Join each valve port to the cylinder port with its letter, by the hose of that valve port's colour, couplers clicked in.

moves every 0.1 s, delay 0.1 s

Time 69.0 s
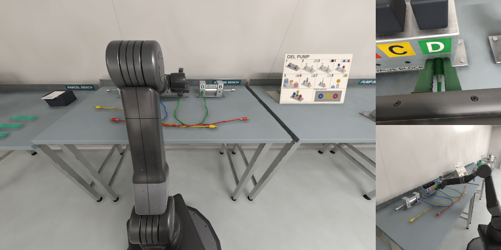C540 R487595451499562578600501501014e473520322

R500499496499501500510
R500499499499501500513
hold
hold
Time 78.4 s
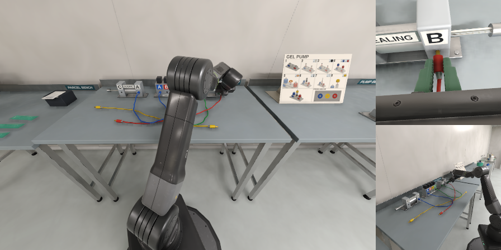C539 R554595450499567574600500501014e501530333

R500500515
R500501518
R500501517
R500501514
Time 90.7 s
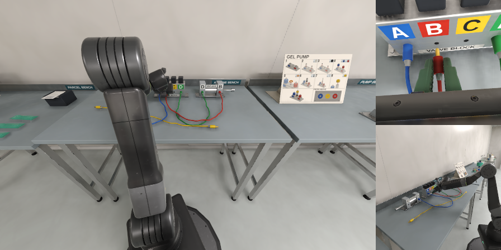C539 R464595445500569573600500500015e465519318

R500499509
R500499510
R500500511
R500500514
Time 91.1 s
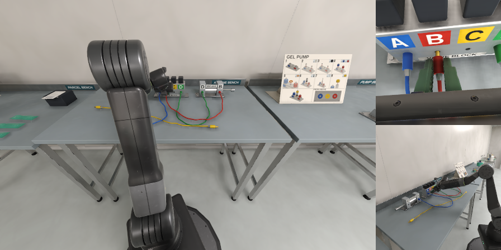C539 R463595449500569572600500500015e465520321

R500501515
R500501517
R500501514
hold
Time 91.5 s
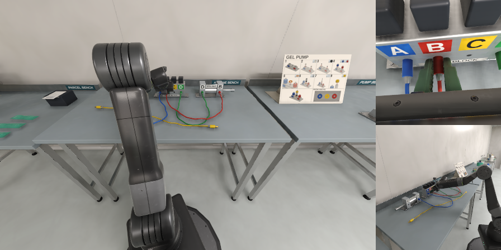C539 R463595452500570571600500500015e464522325

R500501509
R500500504
R500500498
R501499494
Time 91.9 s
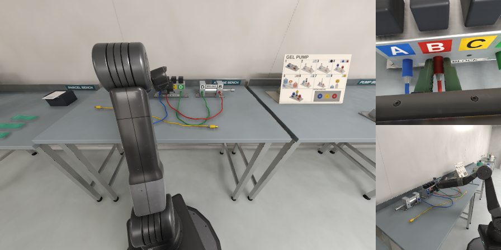C539 R463595452499570572600500500014e465521324

R501499493
hold
hold
R501498496499501500510
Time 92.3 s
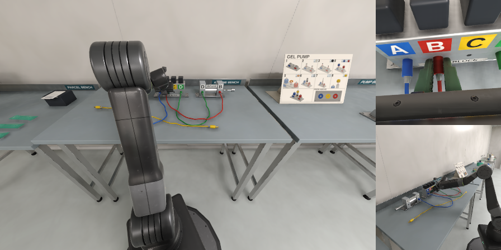C540 R463595450499568573600500500014e465521322

R500498499499501500513
hold
hold
hold
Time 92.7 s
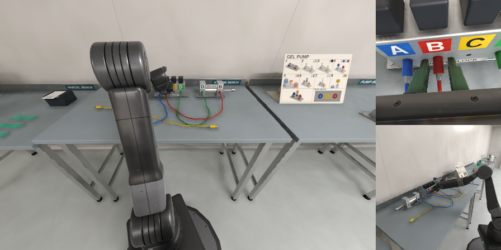C539 R463595451500569573600500500027e465521323

R500499499500499500500
R499493495500497500500
R498485491500494500500
R491481488500490500500
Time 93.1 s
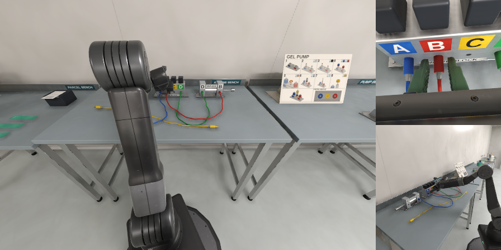C539 R463594450498569573600500502027e465520321

R481483486501486500500
R469490486501484500500
R460496487501482500500
R456500487500481500500
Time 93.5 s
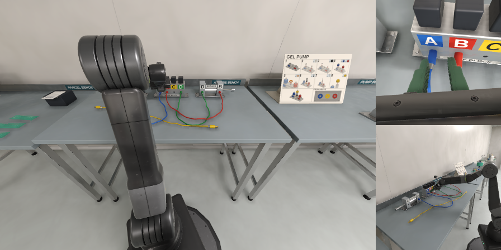C539 R453587445483568571597500524027e466518315

R455500487500481501500
R455500487501482501500
R455500487501481501500
R456500486501481501500
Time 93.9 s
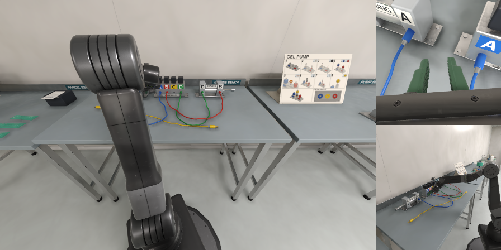C539 R434588439463567565587500549027e464517314

R457500486501481501500
R457499486500481501500
R457499486500481501500
R456499485501481501500
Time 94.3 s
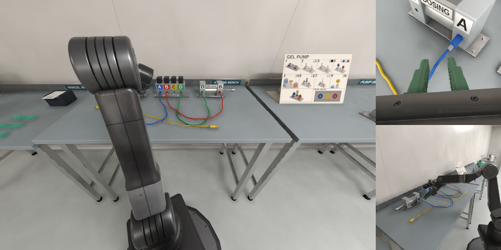C539 R415588434446566552570500572027e461518315

R457500485501482501500
R457500485500482501500
R458501486500481501500
R458502485500481501500
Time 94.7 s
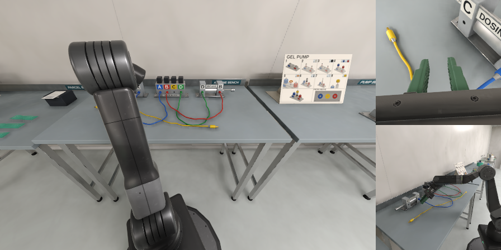C539 R396588428433565536547500588027e457520319

R458504485500481501500
R458506485501481501500
R460509485501482502500
R465510486500484502500
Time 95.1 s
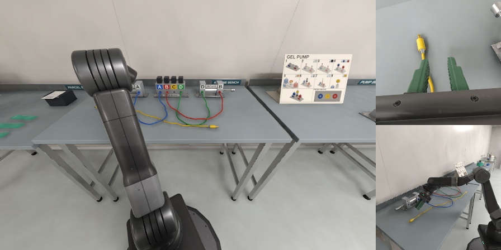C539 R378591421425564516521500598027e451525326

R471509489500487501500
R480507492500491500500
R488504495500495500500
R495501497500498501500
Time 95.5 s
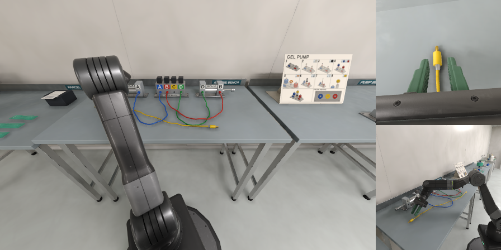C539 R366595417423564503504500600027e445530331

R499500499500499501500
hold
hold
hold
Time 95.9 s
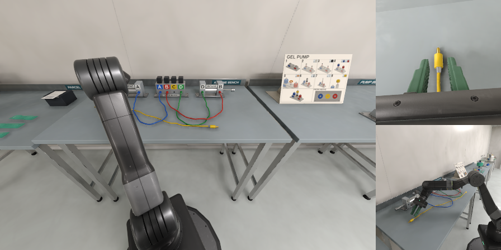C539 R366595417422563502502500600027e444530332

hold
R501499499
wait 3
R494504499500501500500
R487509499500503500500
R486512499
R491512499500502500500
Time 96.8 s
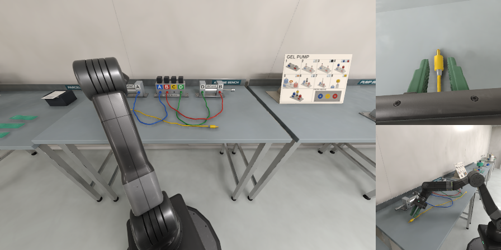C539 R363597417422563503504500600027e443531332

R494513499
R496511500
R499506500
hold
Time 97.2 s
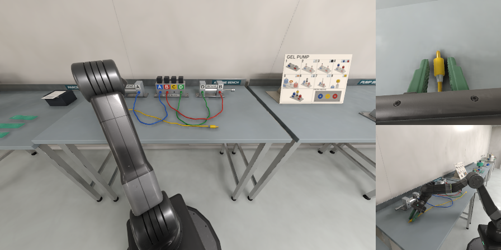C539 R360603417422563504506500600027e441532334

hold
R501500499500500500473
hold
hold
hold
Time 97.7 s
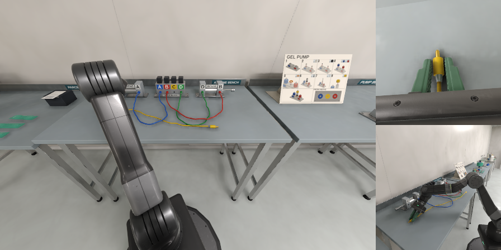C539 R360603417422563505506500600015e441533334

R500500499
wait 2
R501492500500503500500
R503483502500507500500
R507474505500512500500
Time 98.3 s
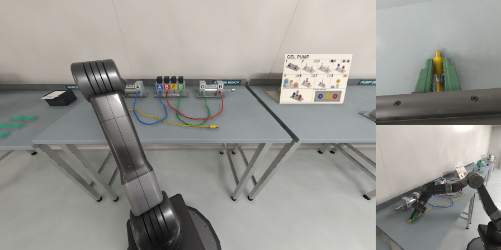C539 R360601417422563507509500600014e441532333

R509473507500517500500
R510476508500519500500
R510482508500519499500
R510486508501519499500
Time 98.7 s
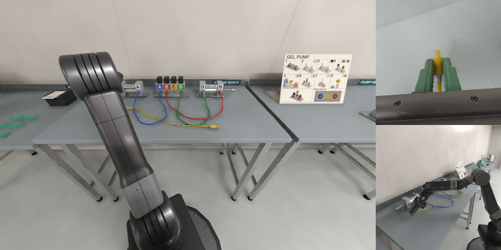C539 R364591421427563525533501594014e444527325

R511488507501520500500
R511490506500520500500
R511493505500520500500
R511495505500519500500
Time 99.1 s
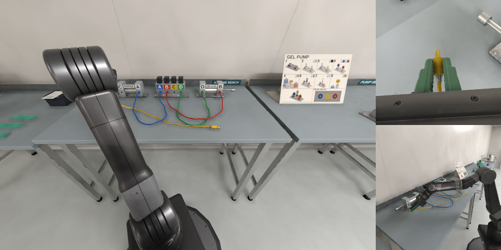C539 R368587424437563545559500581014e445523318

R512496504500519500500
R512497503500520500500
R512498502500520500500
R511500503500520500500
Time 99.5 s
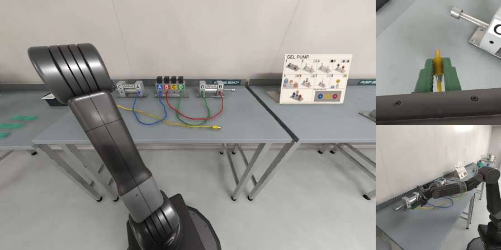C539 R373586426453564561579501561014e444521314

R512501504501520500500
R512503505501520500500
R513505506501520500500
R514509508500519500500
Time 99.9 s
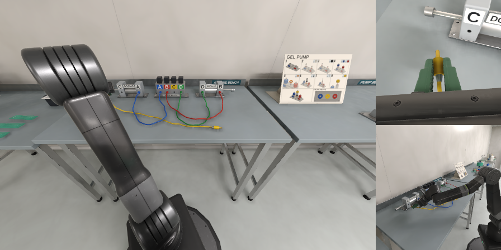C539 R378587428473564572594500535014e442522313

R514511510500519500500
R513514511500517500500
R511515511501514501500
R509512509501510501500
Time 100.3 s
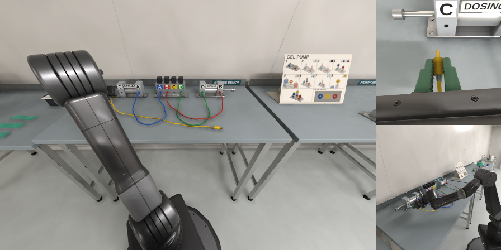C539 R383593432493564577600500510014e438525317

R506508506500507500500
hold
R501500500
hold
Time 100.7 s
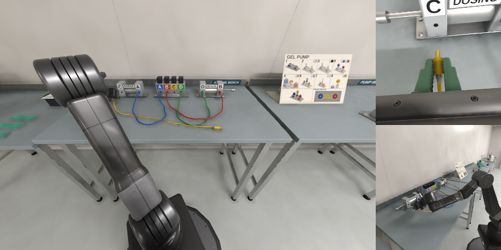C539 R385596435499563577600500501014e435527320

hold
R501499507
R501498514
R501498519
R501496520
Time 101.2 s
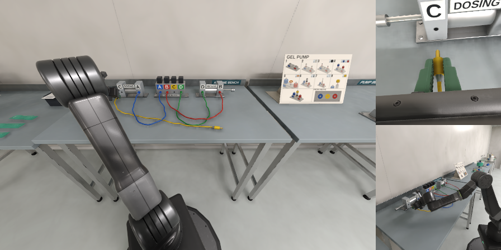C539 R385596438499564577600500501014e435528322

R501497517
R500498512
R501499509
R501499508
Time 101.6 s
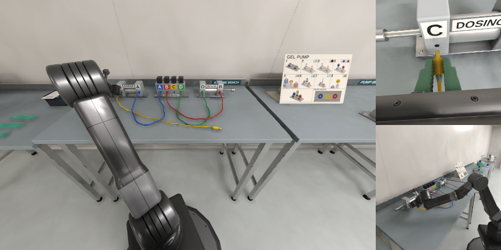C539 R385595445499564577600500501014e433532327

R501499509
R500499510
R501501513
R501501515
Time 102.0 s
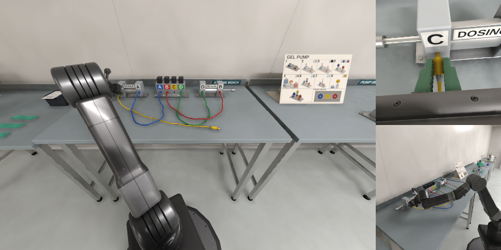C539 R385595449499564577600500501014e432533329

R501502515
R500502519
R500502519
R500502514
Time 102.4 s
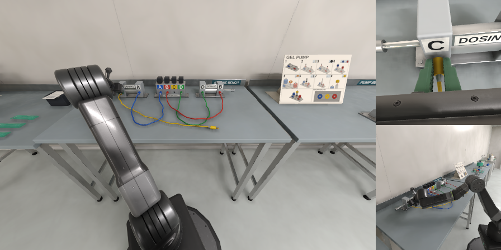C539 R385595452500565576600500501014e431536333

R500501509
R500501505
R501500499
R501500495
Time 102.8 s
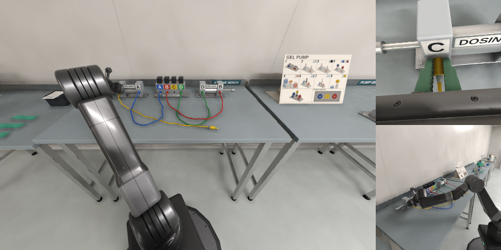C539 R385595452500565576600500501014e431535332

R502500495502500500500
hold
hold
R502500498500501500510
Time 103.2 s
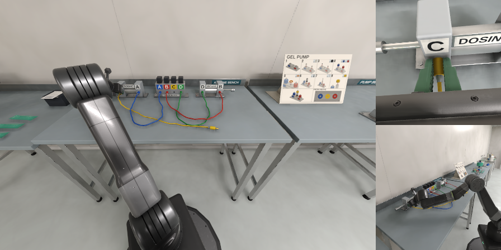C539 R385595450499563578600500501014e432534330

R502499499499501500513
R501499499
hold
R500500500
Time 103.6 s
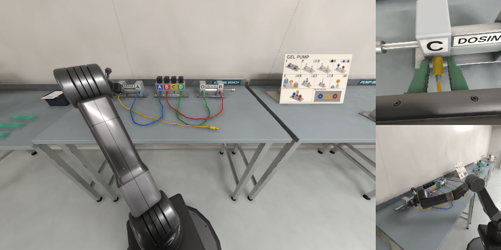C539 R385595451499564577600500501027e432534330

R501498499
R502492496501503500500
R503485491501506500500
R510482485500510500500
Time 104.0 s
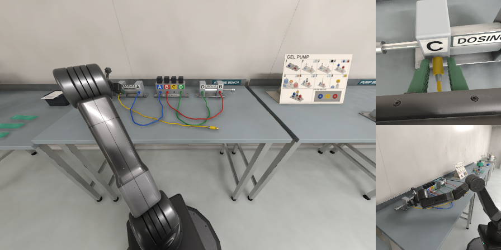C539 R385594450501563577600500499027e432534330

R521483481499513500500
R535489478499515500500
R545496475500516500500
R550500474500517500500
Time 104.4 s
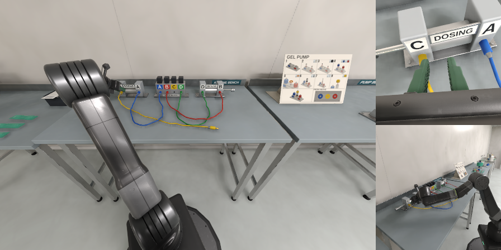C539 R391588444512564576599500484027e434530324

R551500474499517500500
R551500474499517500500
R551500473499517500500
R551500473499517500500
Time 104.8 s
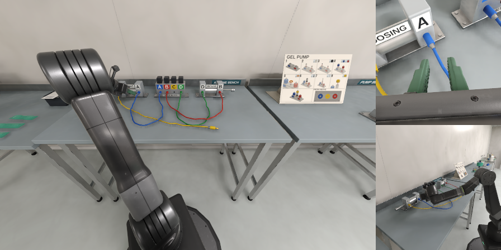C539 R415588432532564570591501458027e442523317

R551500473499517500500
R550500472499517500500
R550500472499517501500
R550500472499517501500
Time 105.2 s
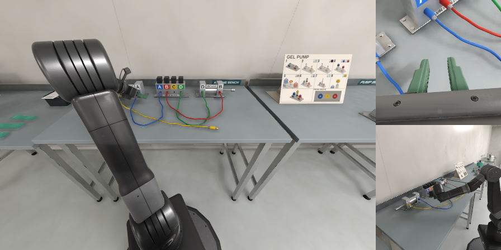C539 R437588420548565559577500436027e450519311

R550500472499517500500
R549500472500517500500
R549500471500517500500
R549500471499517500500
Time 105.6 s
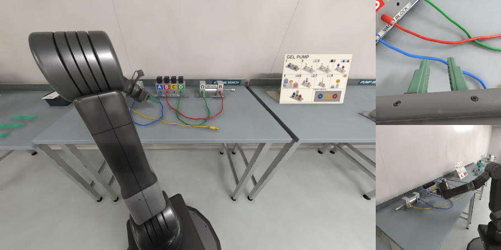C539 R458588409560566545559501419027e457516305

R549499472499517501500
R549499472500517501500
R548500471500517500500
R547500472500517500500
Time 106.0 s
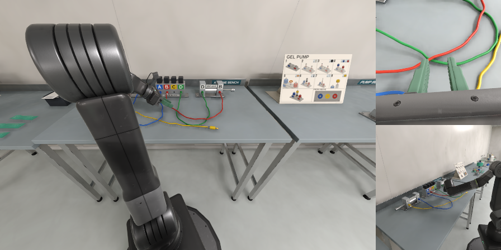C539 R479588396569567528537501407027e464514300

R547501472499517500500
R547503471499517501500
R547505471500517501500
R546506472500517500500
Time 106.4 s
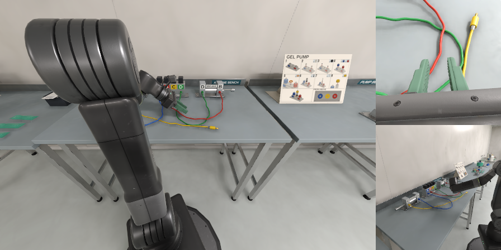C539 R500589384573568509512500401027e469513296

R544508473500516500500
R539509477500514500500
R532510481500511500500
R521508487500508500500
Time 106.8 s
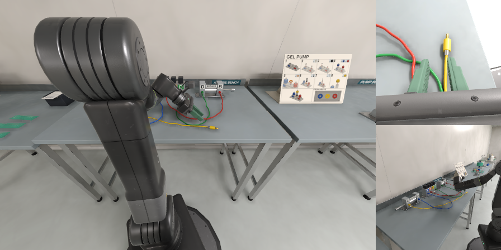C539 R519593373573568492489500401027e472512296

R512505492500505500500
hold
R501501499
hold
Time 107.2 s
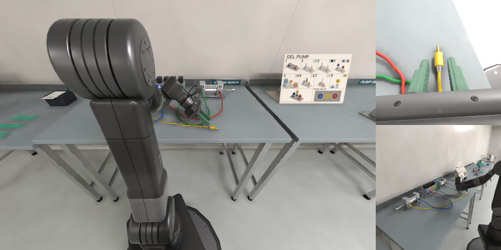C539 R525595369571569486481500402027e473513297

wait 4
R499500500
hold
hold
hold
R505504498500501500500
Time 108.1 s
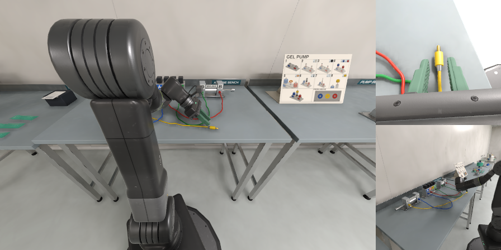C539 R525596369572568486481500402027e473513298

R510509497500502500500
R510512498
R507513499500501500500
R505512498
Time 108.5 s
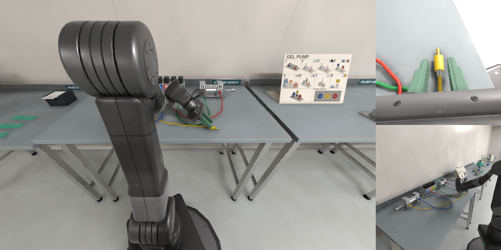C539 R529600369571569485479500402027e474513300

R503510498
R501505499
hold
hold
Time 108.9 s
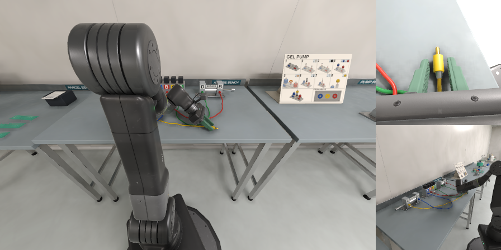C539 R530603368571569484478500402027e474514302

R499500500500500500473
hold
hold
hold
hold
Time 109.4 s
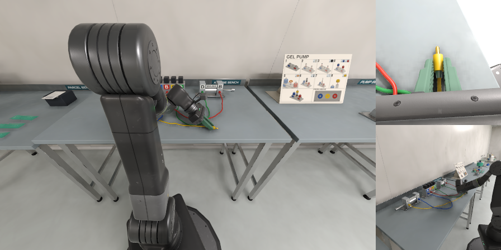C539 R530603368571569484478500402014e474514303

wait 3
R499491501500497499500
R497482504500493499500
R492477511500488500500
R487476518500483500500
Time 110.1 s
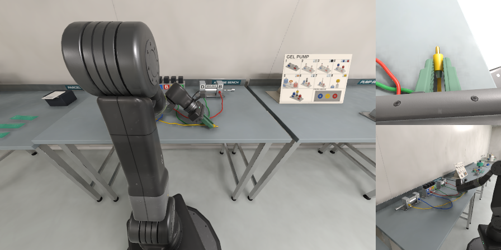C539 R529600369572568488483500401014e474513300

R482480524500481500500
R479485527500481500500
R479488529500481500500
R479489527501480500500
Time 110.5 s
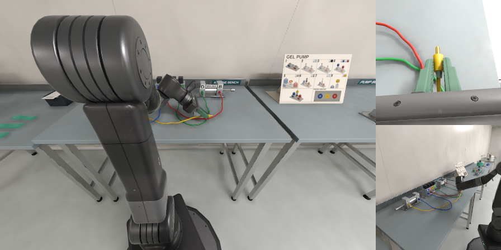C539 R522591379573568507510500400014e473512294

R479491526501480501500
R480492524500481501500
R480494524500481500500
R480495522500480500500
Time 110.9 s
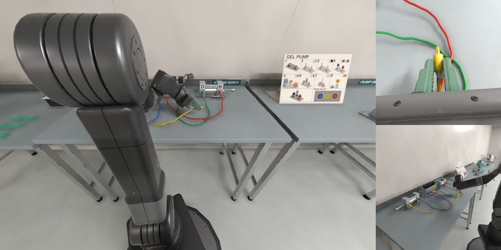C539 R513587391568568528538500407014e472512291

R480497521500480500500
R480497520501481500500
R481498519501481500500
R481499519500480500500
